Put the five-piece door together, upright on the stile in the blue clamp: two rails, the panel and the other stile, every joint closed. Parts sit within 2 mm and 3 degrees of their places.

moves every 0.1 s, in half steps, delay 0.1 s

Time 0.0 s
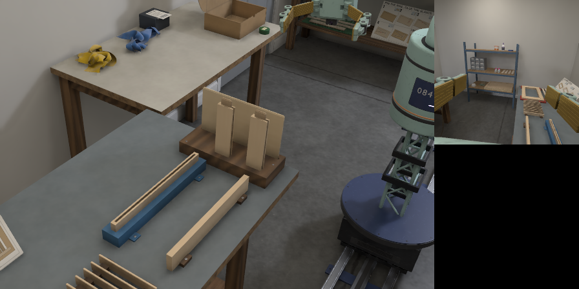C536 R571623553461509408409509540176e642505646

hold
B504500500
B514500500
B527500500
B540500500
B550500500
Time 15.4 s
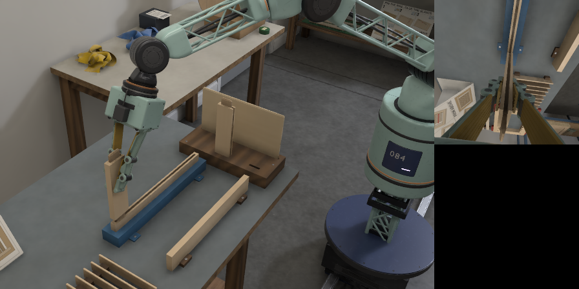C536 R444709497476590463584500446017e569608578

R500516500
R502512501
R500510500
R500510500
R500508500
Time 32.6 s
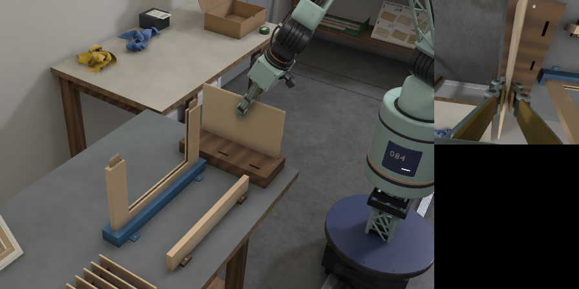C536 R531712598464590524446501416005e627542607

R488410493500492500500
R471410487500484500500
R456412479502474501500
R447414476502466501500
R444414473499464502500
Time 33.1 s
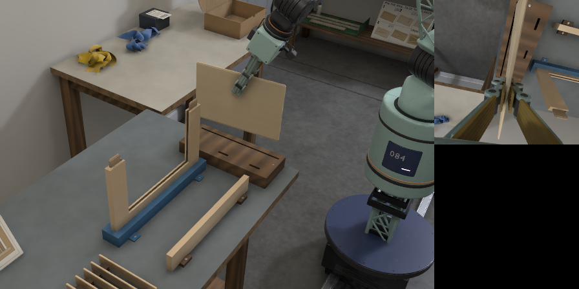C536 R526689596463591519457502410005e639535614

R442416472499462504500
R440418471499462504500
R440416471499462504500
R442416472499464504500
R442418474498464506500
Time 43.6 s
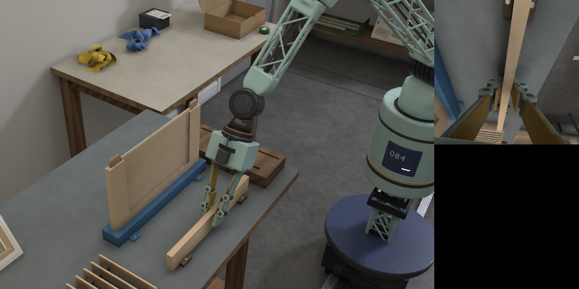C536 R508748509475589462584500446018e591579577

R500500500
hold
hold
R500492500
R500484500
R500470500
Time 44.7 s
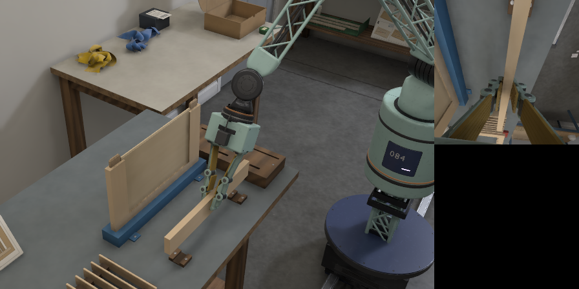C536 R506730510475589462584500446017e597571581

R449406532
R446408535
R444408535
R444410535
R447410533
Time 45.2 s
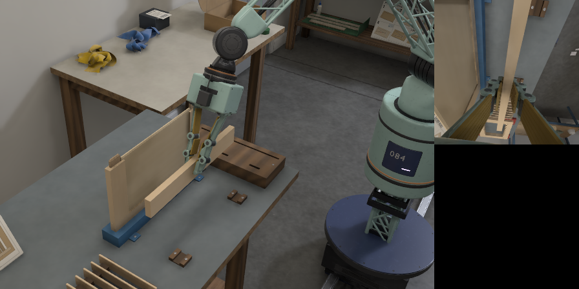C536 R493706519476590462584499446017e601564591

R444410535
R442410536
R438416539
R436426540
R436438540
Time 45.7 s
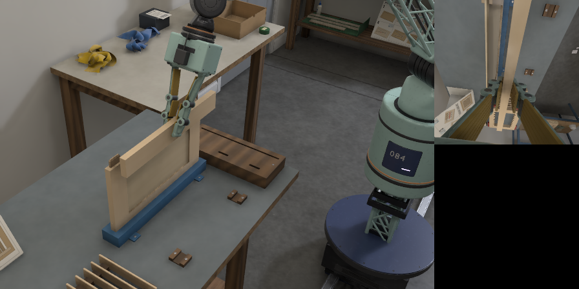C536 R478683528477590462584499446017e600562599

R450466530
R467492520
R484504509
hold
hold
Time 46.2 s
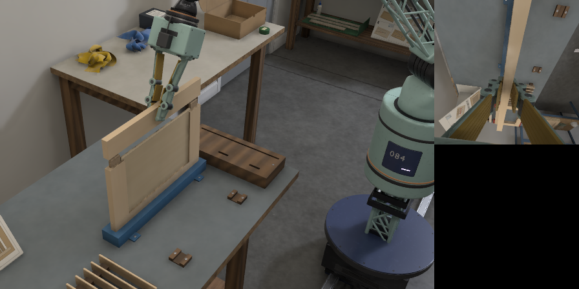C536 R468677534476589462584499446017e594565603

hold
R501504498502500501500
R501508498
R503510499502500501500
R502510501
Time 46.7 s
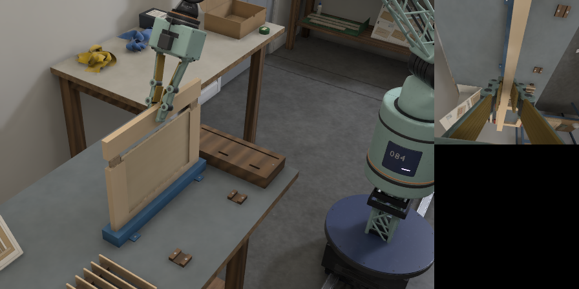C536 R468678534475589463584501446017e595565603

R500508500
R500510500
R500512500
R500514500
R500514500
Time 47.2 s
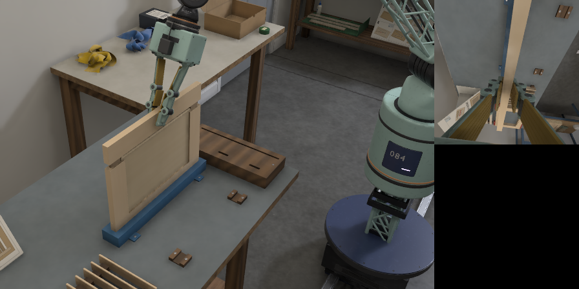C536 R468681534475589463584501446017e594565602

R502514501
R502512501
R500512500
R500510500
R500510500
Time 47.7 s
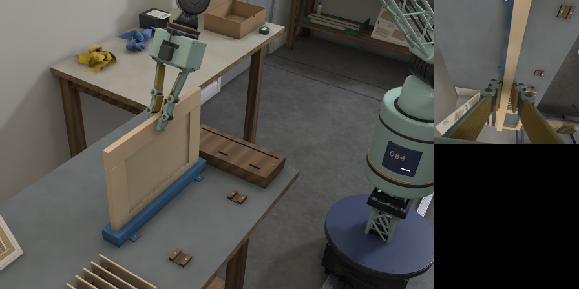C536 R468685534475589463584501446017e593566602

hold
hold
R500508500500500500524
hold
hold
hold
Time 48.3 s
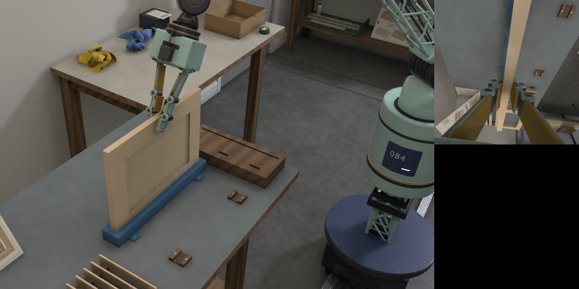C536 R468686534475589462584501446019e593566602

hold
hold
R503488503
R508466512
R516438521500500500536
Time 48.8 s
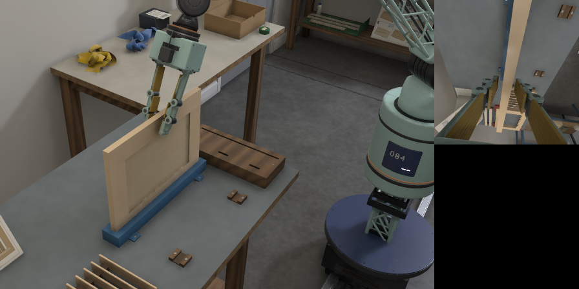C536 R468686534475589463584501446041e593566602

R519416529
R520408531
R520406533
R517420528
R513438522
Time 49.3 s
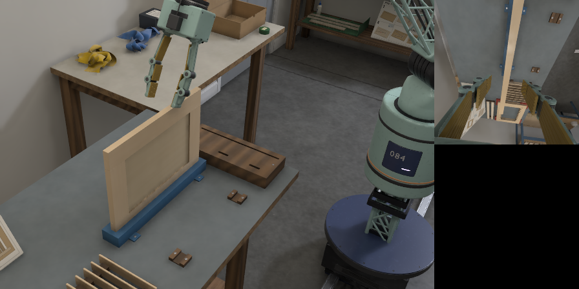C536 R473665541474589462584501445077e603556608

R507464511
R500486504
hold
hold
hold
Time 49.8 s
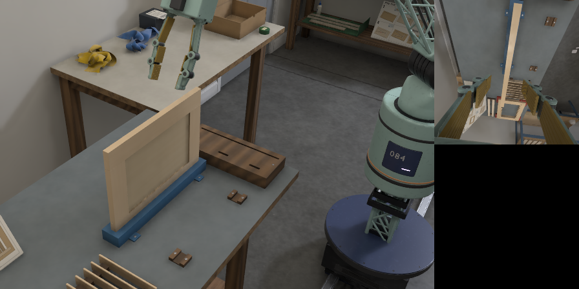C536 R475656544475589463584501445077e606554610

hold
hold
hold
hold
hold
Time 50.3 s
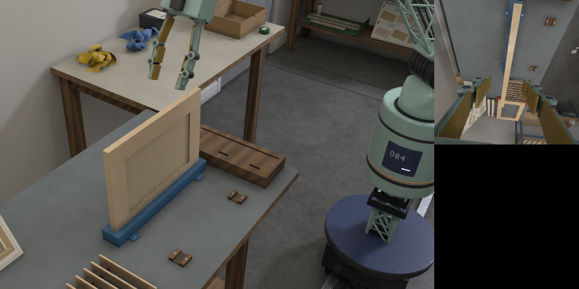C536 R475656545475589463584501446077e606554610

hold
hold
hold
hold
hold
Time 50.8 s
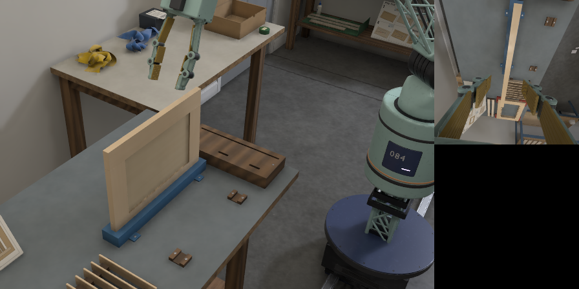C536 R475656545475589463584501446077e606554610

done
